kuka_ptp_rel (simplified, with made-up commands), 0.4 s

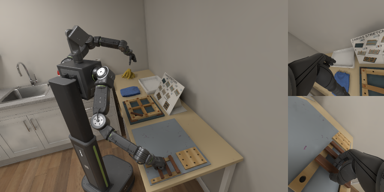R joints -50 15 70 65 91 -46 -63, -70 -640 852, 1 0 -100, 73 -68 0, 16, tips 13 25 104, 20 53 105, 6 54 105, -8 33 52, -18 33 47. L joints 122 1 -111 82 88 -69 82, 549 -91 1277, 0 0 -100, -100 0 0, 81, tips 13 10 103, 18 -89 104, 3 -90 105, -11 -90 102, -24 -88 86. Torso joints 884. Base. Camera -592 -925 1682, 73 48 -48, 50 -86 -8

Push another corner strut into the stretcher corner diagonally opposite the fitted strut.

R: PTP_REL {A1 -4.08, A2 -2.32, A3 -0.33, A4 9.58, A5 -2.79, A6 0.27, A7 7.77}
R: GRIP(1.3)
R: SET_ring({ring_x 0.1, ring_y -0.2, ring_z -2.4})
R: SET_little({little_x -0.3, little_y 1.0, little_z -2.9})
L: PTP_REL {A1 0.00, A2 0.05, A3 -0.01, A4 0.04, A5 -0.01, A6 0.02, A7 0.00}
